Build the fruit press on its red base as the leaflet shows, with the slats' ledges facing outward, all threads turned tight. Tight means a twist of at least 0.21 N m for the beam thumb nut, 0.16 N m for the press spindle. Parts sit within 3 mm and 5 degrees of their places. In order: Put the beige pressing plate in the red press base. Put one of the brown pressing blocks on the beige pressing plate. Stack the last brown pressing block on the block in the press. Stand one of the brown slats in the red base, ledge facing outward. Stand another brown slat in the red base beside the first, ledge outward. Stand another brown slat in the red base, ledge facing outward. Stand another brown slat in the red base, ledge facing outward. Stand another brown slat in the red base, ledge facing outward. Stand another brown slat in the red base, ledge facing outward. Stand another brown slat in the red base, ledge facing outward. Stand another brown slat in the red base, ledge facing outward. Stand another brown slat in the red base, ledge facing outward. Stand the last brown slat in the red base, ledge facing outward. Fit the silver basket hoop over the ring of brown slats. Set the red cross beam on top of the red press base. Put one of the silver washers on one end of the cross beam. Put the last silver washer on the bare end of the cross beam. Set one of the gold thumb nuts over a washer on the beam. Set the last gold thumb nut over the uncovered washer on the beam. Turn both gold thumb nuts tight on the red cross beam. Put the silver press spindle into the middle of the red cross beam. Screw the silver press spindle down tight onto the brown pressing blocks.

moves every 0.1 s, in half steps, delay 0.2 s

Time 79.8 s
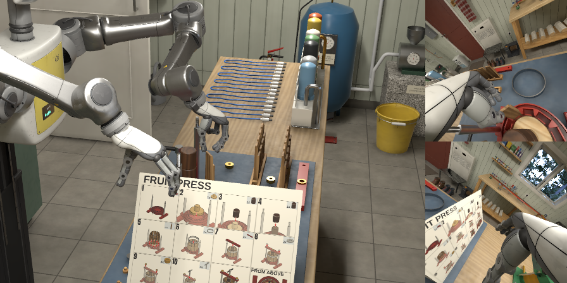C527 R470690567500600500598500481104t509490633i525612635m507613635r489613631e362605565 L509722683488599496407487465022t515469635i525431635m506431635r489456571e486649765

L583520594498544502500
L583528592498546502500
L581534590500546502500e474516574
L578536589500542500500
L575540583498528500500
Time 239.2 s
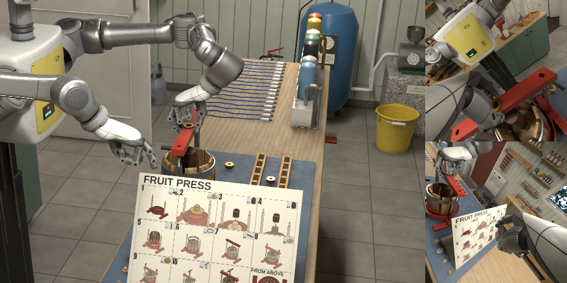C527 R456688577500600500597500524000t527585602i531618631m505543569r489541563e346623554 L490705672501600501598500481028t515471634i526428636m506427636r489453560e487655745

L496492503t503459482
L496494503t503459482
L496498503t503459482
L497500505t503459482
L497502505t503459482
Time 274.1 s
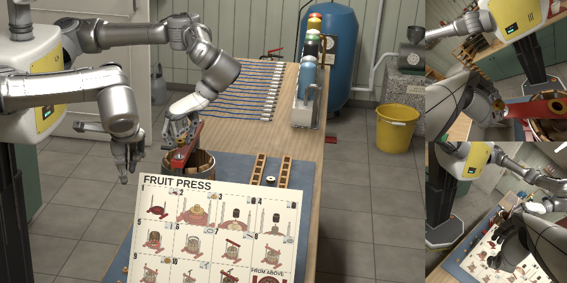C527 R456689576500600501510499599036t514525634i525576636m507577636r489543571e371632546 L485702642500600501597499524019t516466633i525429635m507432635r489453560e484651727

Lt499485495i499510497m500506497
Lt499485495
Lt499485495i499509497m500506498
Lt500483495i499510497
Lt500479493i498512496m499508497
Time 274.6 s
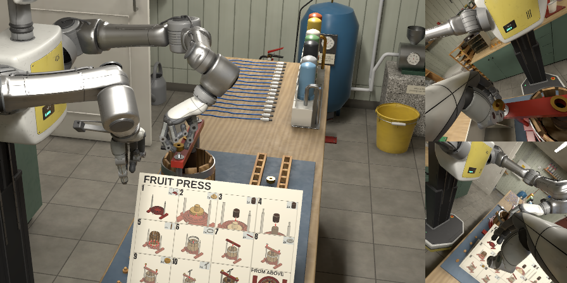C527 R456688577500600501510499599036t514525634i525576636m507577636r489543571e371632546 L485704642501600500597499523020t516467633i526429635m507432634r489453560e484652727

L499498506t500478492i498513496m499510496
Lt500477492i498514496
L497498505t500477492
Lt500478493
Lt500478493i497513496m500509497
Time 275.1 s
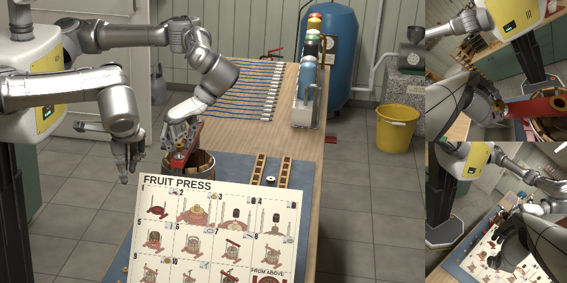C527 R457688577500600501510499599036t514525634i525576636m507577636r489543571e371632546 L485704642501600500597499523020t516467633i527430635m506432635r489453560e484652727

L498498502502500500500t500479493i497512496m500508497
L498502500505500503500t500481494m500507498
L498506500507500503500t500482495i498511497
L498506500505500503500t500482495
L498504502t500483495m500506498
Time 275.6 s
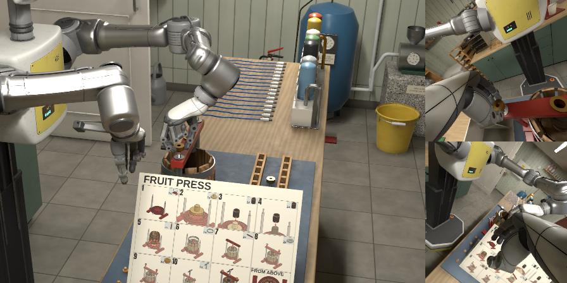C527 R457688577500600501510499599036t514525634i525576636m507577636r489543571e371632546 L485705642499600503597500523020t516467634i525430635m507432635r489453560e484653725

L498504502500500500500t499484495i499510497
L499504504t499485495m500505498
L497502505t499486496i499509497
L496504503t499487496
L498504502t499487496m500504498
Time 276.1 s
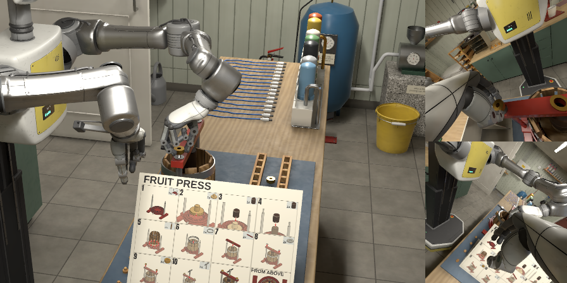C527 R457688577500600501510499599036t514525634i525576636m507577636r489543571e371632546 L485706642499600504597501523020t516467634i526430635m507432635r489453560e484654724

L499504504t499486496m500505498
Lt499485495
Lt499483495i498510497m500506498
Lt500479493i498512496m500508497
Lt500481494i498511497m500507498
Lt500486496i499509498m500505498
Lt500495499i500503500m500502500
Lt500501500i500499500m500499500
hold
Lt500501500m500499500
Lt500501500i500499500m500499500
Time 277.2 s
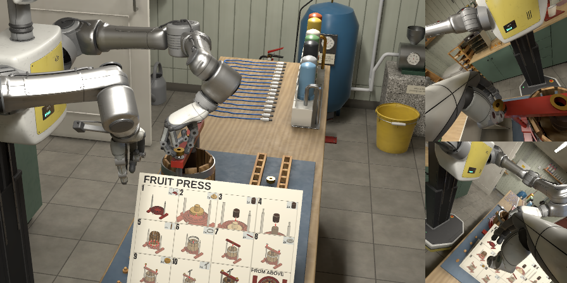C527 R457689577500600501510499599036t514525634i525576636m507577636r489543571e371632546 L485707642499600504597501523024t515469634i526428635m507430635r489453560e484655724

L496500503t500503500i500497500m500497500
Lt499507500i500492500m500492500r500501503
Lt499508500i500492500m500490500r500503507
Li500495500m500493500r500503507
Li500499500r500502507
hold
L499494504t500501500r500500503
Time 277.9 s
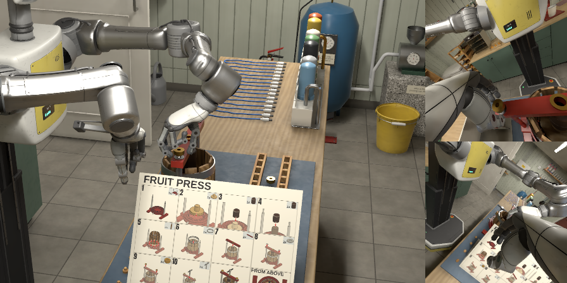C527 R457688577500600501510499599036t514525634i525576636m507577636r489543571e371632546 L485707642499600504597500523041t514477634i526420635m507420635r489456567e484655724

L499476504r500500502
L503460507500498500500e495474495
L524460530498488498500
L548472556496478499500
L566498579494468499500
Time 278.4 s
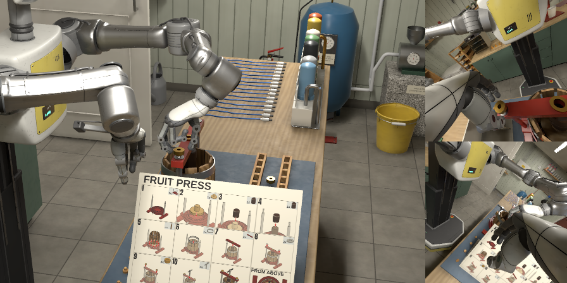C527 R457689576500600501510499599036t514525634i525576636m507577636r489543571e371632546 L486702642499600504597500524042t514478634i526420635m507420635r489456571e484650727

L576522585493462497500e514512595
L574540585493456497500
L569548582493454495500
L566556579495452493500
L564560577495452493500e493522591
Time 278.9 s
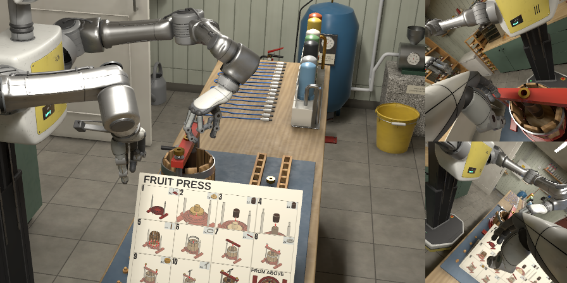C527 R457688577500600501510499599036t514525634i525576636m507577636r489543571e371632546 L504706662500600498584501555042t514478634i526420635m507420635r489456571e487654753

L562562578495452493500
L562564578495452493500
L562566576495454493500
L562568576495458493500
L559568574497464493500e488530545
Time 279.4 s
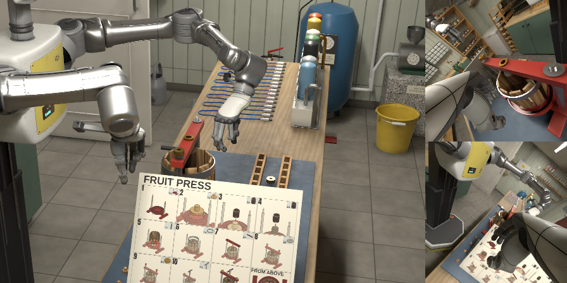C527 R456688577500600501510499599036t514525634i525576636m507577636r489543571e371632546 L522723682508600496552500585042t514478634i526420635m507420635r489456571e484661776

L559570574499470494500e490530533
L561568572499482496500e493540518
Re509496502 L561568574e497552496
L561570574500500498500e505556483
L559568572
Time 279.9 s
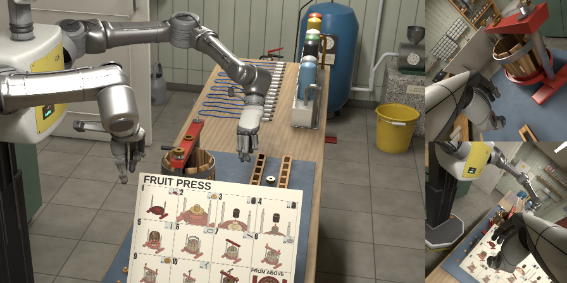C527 R456689577500600501510499599036t514525634i525576636m507577636r489543571e371632546 L539741701513599496529500596042t514478634i526420635m507420635r489456571e482671784

L554568567
L548560560
L540554549
L530546537
L519536523
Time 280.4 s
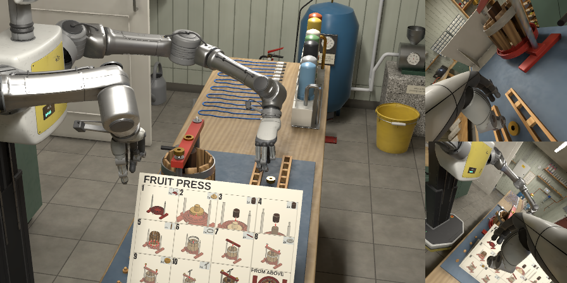C527 R457688577500600500510500599036t514525634i525576636m507577636r489543571e371631546 L554759718513599495529501596042t514478634i526420635m507420635r489456571e483684777

L507528513
L499514504
hold
hold
hold
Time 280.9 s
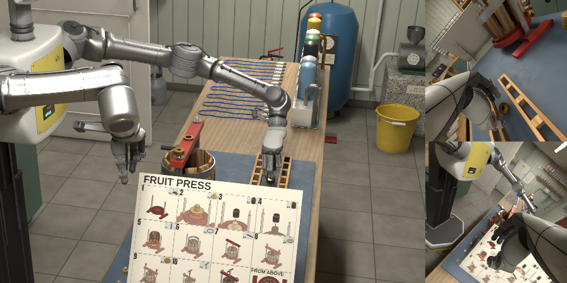C527 R457689577500600501510499599036t514525634i525576636m507577636r489543571e371632546 L558767722513599496529500596042t514478634i526420635m507420635r489456571e483689771

hold
hold
hold
L496496501
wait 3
L496508501t500499500
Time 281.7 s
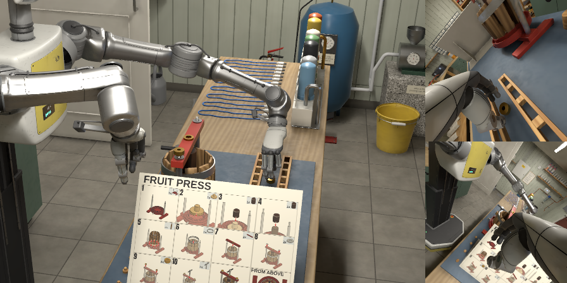C527 R457688577500600501510499599036t514525634i525576636m507577636r489543571e371631546 L558767722513599496529500596042t514478634i526420635m507420635r489456571e483688771

L494518501t500493499i499504499m500503499r500500499
L494524501t500499500i500501500m500501500r500501500
L496522501t500495500i500503500m500503500r500500499
L496518501t500502501i500499501m500500501r500500501
L496512503t500502500
L494506503i500499500
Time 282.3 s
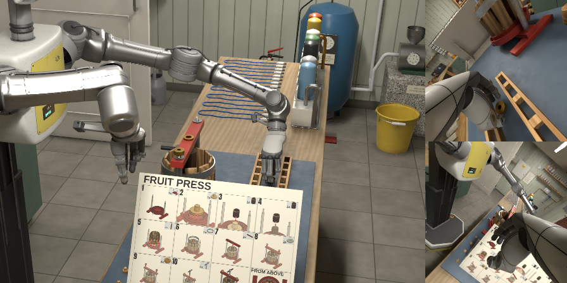C527 R457688577500600500510499599036t514525634i525576636m507577636r489543571e371631546 L558772722513599496529500596036t515474634i526422635m507422635r489457571e483692768

hold
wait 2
Lt500499500i500501500m500502500
Lt501495500i500505500m500505500
Lt501492500i500508500
L496498503t501491501i500510500m500506500
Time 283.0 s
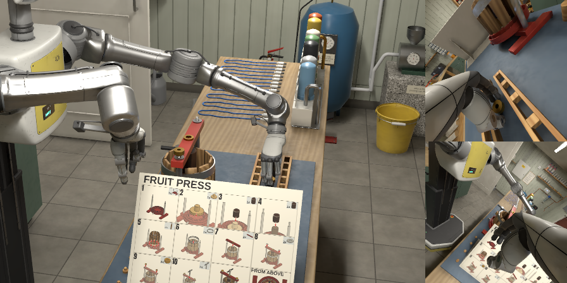C527 R457688577500600501510499599036t514525634i525576636m507577636r489543571e371631546 L558773722513599496529500596038t514476634i525422635m507423636r489457572e483693767

Lt500497501i500505500m500506500e503496483
Lt500497500i500504500m500505500
Lt501487496i499507498m500506497r500500498
Lt503472489i498514495m499511494r500500497
L496496503t503469487i498515494m499512493r500500497
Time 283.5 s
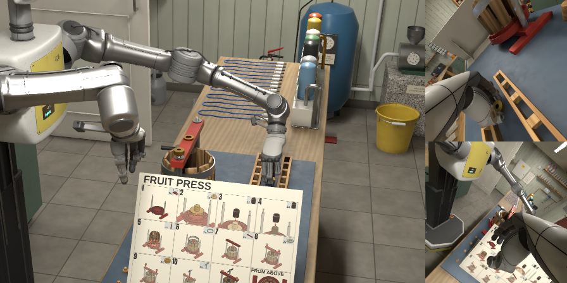C527 R456688577500600501510499599036t514525634i525576636m507577636r489543571e371631546 L558773722513599496529500596024t515470635i526429636m507430636r489457572e483692767

L492476502t502473489i498515495m499511495r500500497
L487452498t503469488i497519494m500514495r500500497
L472424493500496498500t503467486i497521493m500516494r500500497
L455408486500494498500t503468486m500515494r500500497e491436581
L440396483498492500500t503470488i498519494m500513495r500499497e485424580
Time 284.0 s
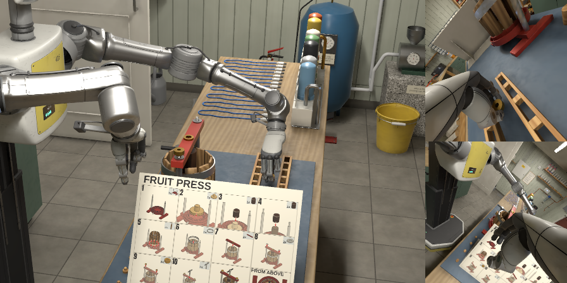C527 R457689577500600501510499599036t514525634i525576636m507577636r489543571e371631546 L556767721513599496528500596020t516466633i525429635m506432634r489456567e482686777

L433394482498488502500t502474490i498516495m500511495r500499497e483422569
L431394481498486502500t502477492i498514496m500510496r500499497e478422563
L431394479498486502500t501480493i497512496m499508497r500499497
L429396481498486502500t501482494i497511496m499507497
L427394482498486500500t501484495i498510497m499506498r500499499
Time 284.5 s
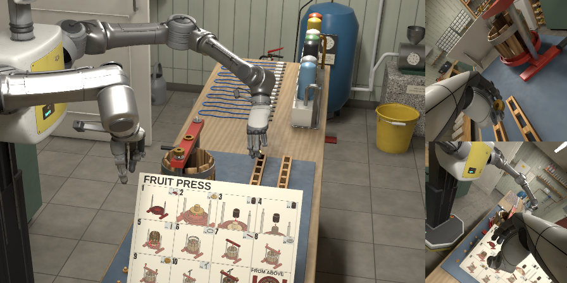C527 R456689577500600501510499599036t514525634i525576636m507577636r489543571e371632546 L541741716514599498519499598020t516467634i527430636m507432635r489455562e476665797

L423398480500486500500t501485496i498511497r500499499e472426532
L420400479500486502500t501481494i498513496m500507497e470426526
L416406478498486502500t501478493m500509497e470432522
L412416476498486502500t501477493i498514496
L411428474498488500500t501477493
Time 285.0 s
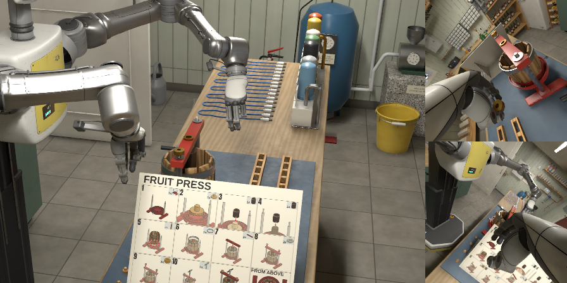C527 R456688577500600501510499599036t514525634i525576636m507577636r489543571e371631546 L521715711514599500506499600021t516468634i526430635m506432635r489454560e467645807

L411442474500490502500t501478493
L420468477500492502500t501479493i498513496
L435492478498494502500t501482494i498512496m500507497
L458512486498496500500t500484495i498511497m500506498
L480520494t500485496
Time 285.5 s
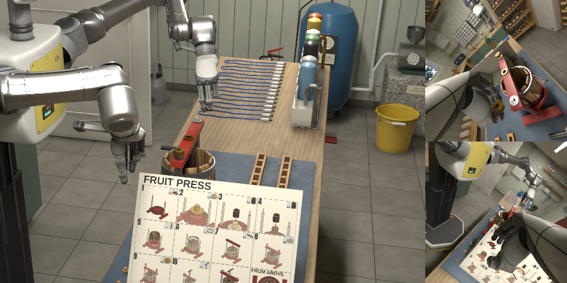C527 R456688577500600501510499599036t514525634i525576636m507577636r489543571e372631546 L499701704514599501496500600020t516467634i526430636m507432635r489454560e462637810

L492516500t500485496i498510497m500505498
Lt500485496
Lt500486496
Lt500486496i499509497m500504498
L498498502t500486496
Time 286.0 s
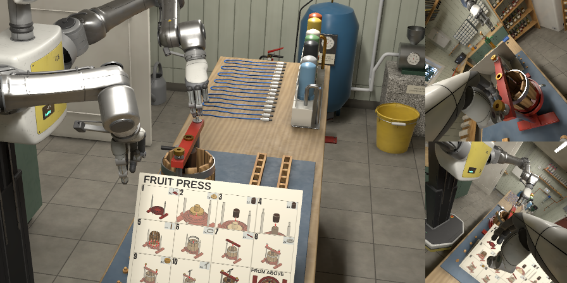C527 R457689577500600501510499599036t514525634i525576636m507577636r489543571e372631546 L495704702514599501494500600021t515468634i525430636m507432635r489454560e462638810

L501502504t500485496
L501506504498500502500t500483495i498510497m500505498
Lt501482494i498511497m500506498
L498502502t501481494
L496504503t501481494i498512497m500507498
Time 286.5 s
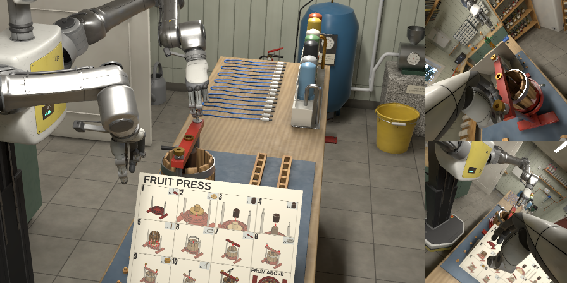C527 R457688577500600501510499599036t514525634i525576636m507577636r489543571e372631546 L496705702513599500495501600021t516468634i526430635m507432635r489454560e462639810

L496504503t500481494
L496504501t500482494
L498504500t500483494
L498506502t500484495i499511496m499506497
L498506502t500485496i499510497m499505498
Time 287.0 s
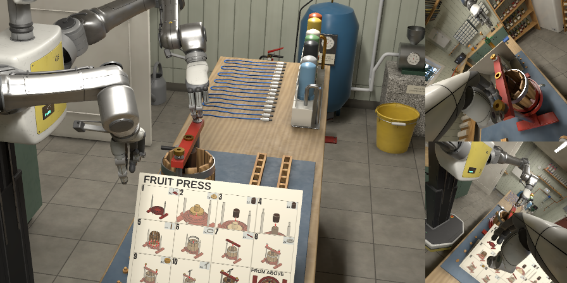C527 R456688577500600501510499599036t514525634i525576636m507577636r489543571e371631546 L496706702513599500495501600021t516467634i526430636m507431635r489454560e463640810

Lt500484496
Lt501481494i498512496m500507497
Lt501480494
Lt501481494m500507498
R497498505 Lt500482494m500506498
R500498522500504500500 Lt500482494i498511497
R504498544500508500500 Lt500482495
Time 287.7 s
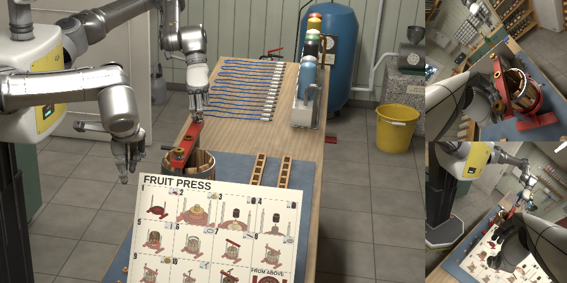C527 R457689577500600501510499599036t514525634i525576636m507577636r489543571e371631546 L496707702513599500495501600021t516468634i526431635m507432635r489454560e463640810

R509498568498516500500 Lt500482495
R515496587498522498500 Lt500482495
R520496602500530498500 Lt500482495m500505498
R527496609502536500500 Lt500483495
R534496612502538500500e543478512 Lt500484495i498510497
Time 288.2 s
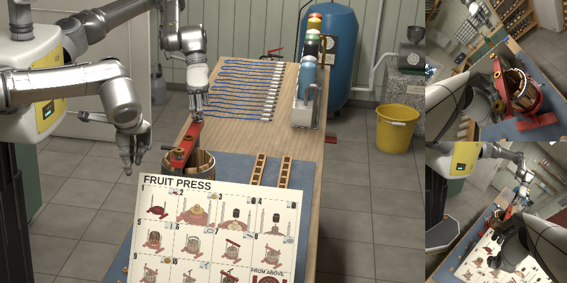C527 R460689592500600499523501597036t514525634i525576636m507577636r489543571e374630547 L496707702513599500495501600021t516468634i526430635m507432635r489454560e463640810

R540498610502540498500e554474516 Lt500485495m500505498
R543502608502540498500e563472520 Lt500485495
R547508605502540498500e577470528 Lt500485496
R552514600501540496500 Lt500483495i498511497m500506498
R556524597501536496500 Lt501480494i498513496m500507498
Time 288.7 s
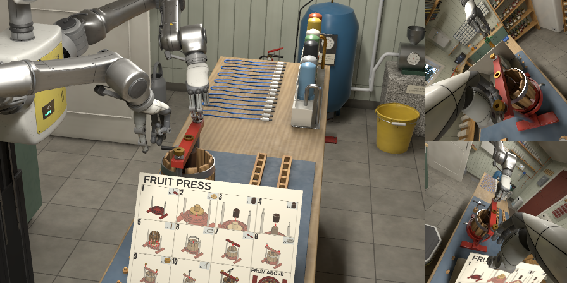C527 R470689620499600499555501583036t514525634i525576636m507577636r489543571e388623552 L496707702513599500495501600021t516468634i526430636m507431635r489454560e463640810

R549536584502530498500 Lt501480494
R540546570502524498500 Lt501481494
R525552542502516498500 Lt500482494i498512496
R510556518502510498500 Lt500483495m499506498
R501546504 Lt500484495i498512497
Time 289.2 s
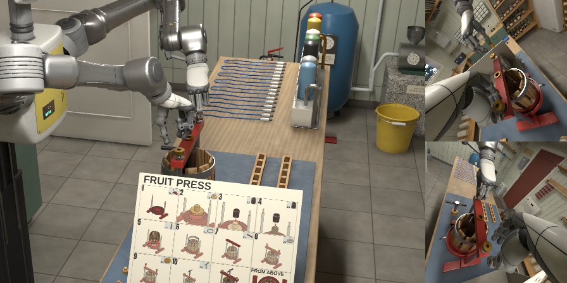C527 R483698641499600499576501565036t514525634i525576636m507577636r489543571e410622560 L496707702513599500495501600021t516467634i526430636m507431636r489454560e463640810

R496532501e514518497 Lt500484495
R496516501e508508500 Lt500484495
Lt500484495m500505498
Lt500485496i498511497
Lt500486496
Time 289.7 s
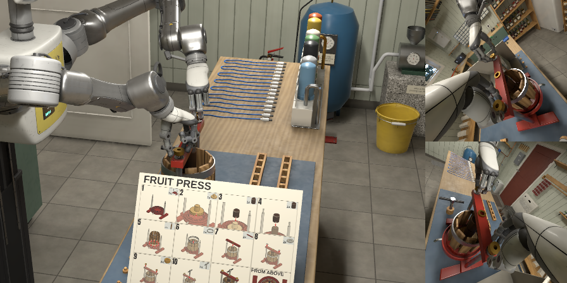C527 R484707642500600500578500563036t514525634i525576636m507577636r489543571e413627559 L496707702513599500495501600021t516467634i526430636m506431636r489454560e463640810

R498500500 L496500503t500486496i498510497m500504498
Lt500487497e503494495
Re510498500 Lt500487497e505490495
Re512496500 L496502503t500485496i499511497m500505499e507490497
Re516494499 Lt500485495e509490496
Re516494497 Lt499486496e511488496
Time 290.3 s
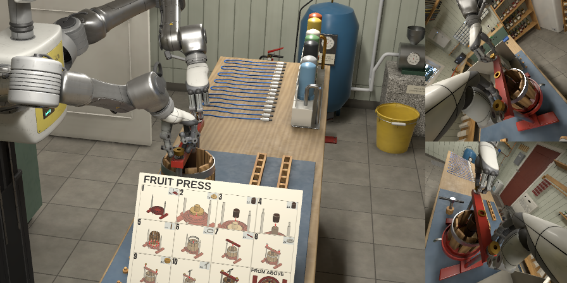C527 R484707642500600500578500563036t514525634i525576636m507577636r489543571e414626559 L496707702513599500495501600021t516468634i525430636m506431635r489454560e463638810

Re518494497 Lt499488496i498510497m500504498e511488496
Re518494497 Lt499489497e511488496
Re516492499 Lt499490497i498509497m500503499e511488496
Re514494499 L496500503t499487497i498510497m500504499e509490496
Re512496500 Lt500484495i498512496m500506498e507492497
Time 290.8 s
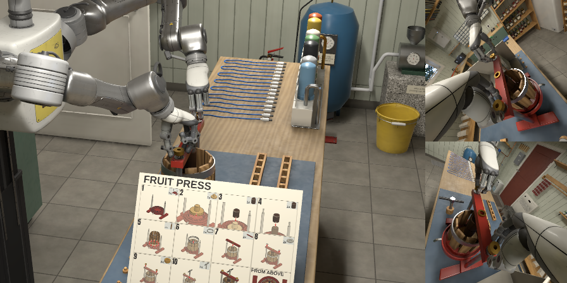C527 R484707642500600500578500563036t514525634i525576636m507577636r489543571e417624558 L496707702513599500495501600021t516468634i526430636m506431635r489454560e465634810

Re510496500 L496500503500500498500t500482494i498513496m500507497e507494497
Lt500483494
Lt499483495m500506498
Lt500482494m500507498
Lt500479493i498515495m500508497
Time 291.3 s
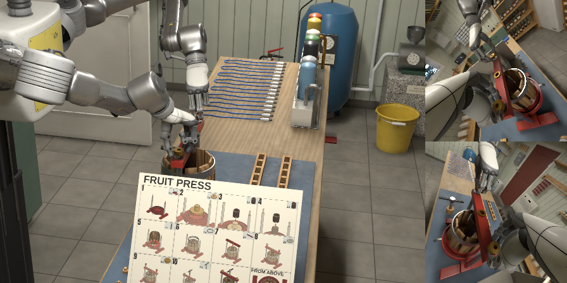C527 R484707642500600500578500563036t514525634i525576636m507577636r489543571e419623557 L496707702513599500495501600021t516467634i525430636m507431635r489454560e466633810

Lt500479493
Lt500479493
Rt500501500i500498500m500498500 Lt500480494i498514496m500507498
Rt501505500i500495500m500494500 Lt499482494i498513496
Ri500495500 Lt499483495i498512496m500506498
Rt501505500i500494500m500494500 Lt499485495m500505498
Rt501504500m500499500 Lt499486496i498511497
Rt500502499i500498499m500498499 Lt499486496
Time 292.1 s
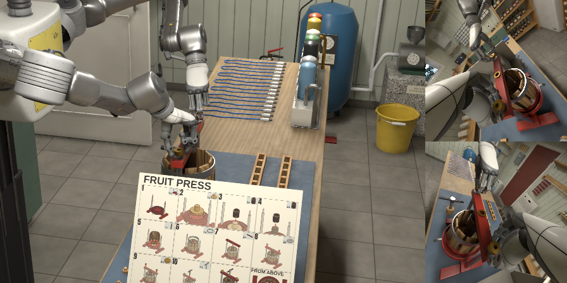C527 R484707642500600500578500563027t515529634i525572636m507572636r489543571e419623557 L496707702514599500495501600021t516467634i526430635m507431635r489454560e466633810

Rt501515495i499492497m499491496r500500499 Lt499485496i498512497
Rt503528489i498485494m499485493r500500497 Lt499485495
Rt504536485i497480493m499481492 L496498501500502500500t499485495
R496494503500510500500t504536484i497480493m499482492r500500497 L496498501504518499500t498486496
R498494502500522500500t504536484i497479493m499482492r500500497 L498500502506540499500t498486496
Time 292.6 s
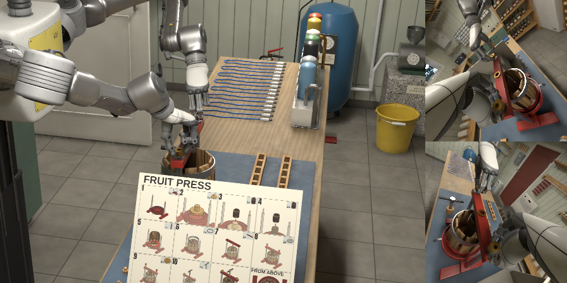C527 R484707642500600500578500563020t516533633i526570635m507569634r489543568e419623557 L496707702513599499495501600021t516467634i525430636m507431635r489454560e466633810

R498494502500526498500t503534485i497481493r500500497 L498500502510562500500t498485495e524490467
R496494503500524498500t503530488i497484495m500485494r500500497 L498500502512576500500t498485496e533518461
R498496502500528500500t502525491i497486496m500487495r500501497 L498500500512586500500t498485495
R498496502500542500500t501520493i497488497m500490496r500501497 L498498500515598501500t498485495
R496496503500552500500t501517495i498490497m500491497r500501497 L498498502516606501500t498484495
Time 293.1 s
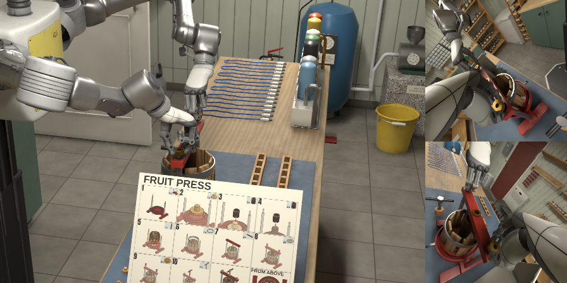C527 R484707642500600500590500545020t516533633i526569635m506569635r489544564e420627557 L496707702514599499549494587021t516468634i525430636m507431635r489454560e472632801

R496496503500556500500t500513496i498492497m500493497r500501498 L498498502516608499500t498484495m500504499e549520405
R496496503500558500500t500511497i498493498m500494498 L498498502516608499500t498484495
R496496503498558500500t500510497i498494498m500495498r500502499e548502536 L498498502518608499500t498484495e537502397
R496496503498558500500t500513496i498492497m500494497 L498498500518608497500t498484495e528486401
R496496503498558500500t501518495i498489497m500491497 L498498500516608497500t498484496i499511497e521486408
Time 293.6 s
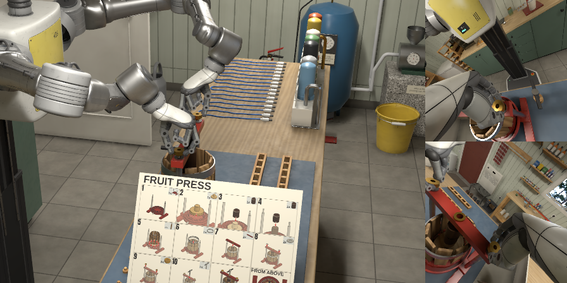C527 R484707642500600501600500496021t516532634i526570635m507569635r489545561e429631562 L496707702512599499599488507021t515468634i525430636m507432635r489454560e483637779

R496496503498546500500t501521493i498488496m500490496 L498498502514588497500t498484496m500503500
R496496503498524500500t501525491i498486495m500488495 L498498502509548496500t498484496
Rt501524492i498486496 L498498502t498486496i499510497
Rt501523492m499489495 Lt497489497i499509498m500502500
Rt501522492i498487496 L498498502500498498500t497492498i499507498m500501500
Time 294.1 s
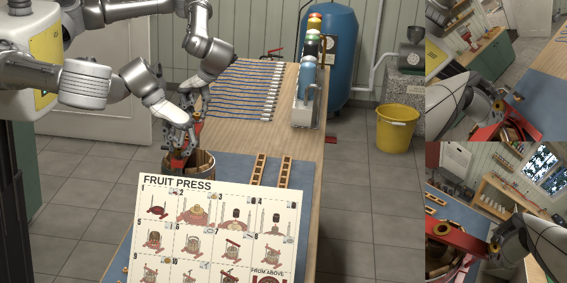C527 R484707642500600500593500464020t516533634i526570635m507569635r489547560e436631569 L496707702513599500585489448021t515468635i526430636m507431635r489454560e486635766

Rt500512497i499492498m500494498 Lt498495499i499504499
Rt500501500i500499500m501499500 Lt500499500i500501500m500501500
Rt500499500i500501500m501500500 Lt500500499i500499500m500499500
Rm500501500 Lt500500499
Rt500499499i499501499 Lt500501500i500499500m500499500
Rm500501499 L498500502t500501500m500499500
Rt500497499i499502499m500502499 Lt499504500i500496499m500495499
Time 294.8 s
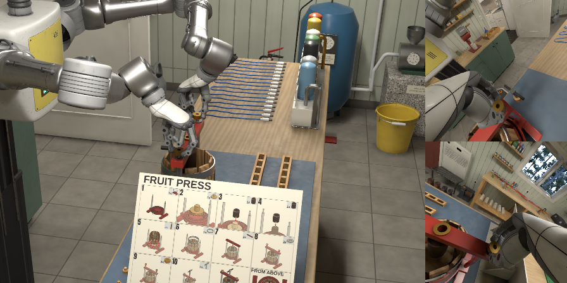C527 R484707642500600500593500464025t515531633i526572635m507571636r489547560e436631569 L496707702513599500585489448025t515470634i526428636m507430636r489454560e486635766

Rt500498500i500502500m500503499
Li500497500m500496500
Ri500500501r500499502 Lt500501500i500499500m500499500r500502505
R498498502500490498500t500499501r500499505 L498498500498490500500t500499500i500501500r500503507
R498498500500468500500r500499506 L498498502496468499500m500501500r500502509
R498500500500440500500r500499506e451498457 L496500503492438500500r500501506e495500538
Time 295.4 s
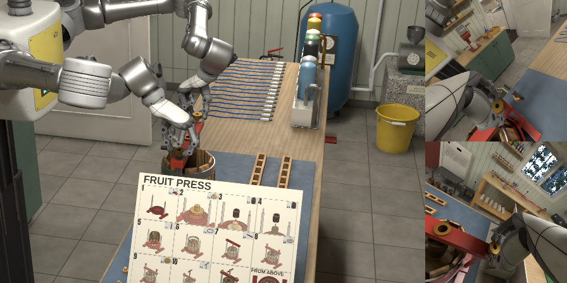C527 R484707642500600500594500465030t515529633i526574636m507575635r489546561e436631568 L496707702513599500585488449033t515474634i526425636m507425635r489455562e486635766

R496500499500408500500r500499505 L496500503486408501500r500500504
R496498499500390500500r500498504e422482446 L498498502484392501500r500500502e479498581
R496496499502384500500r500499503 L497496505484386499500
R498496500502396500500 L497496505484396499500r500500501
R500496500504422499500e492440512 L499496504486424501500e470494565
